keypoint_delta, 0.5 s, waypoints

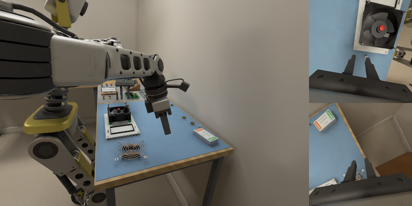R 51 246 411, 29 96 2, 9 0 -100, 25. L -175 293 840, 1 99 -14, -96 -3 -28, 29. Base. Camera 399, 2 36 93, 100 -5 0

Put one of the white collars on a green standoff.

R500500499500500502501500502 L507548525498505531495502538 B500500500
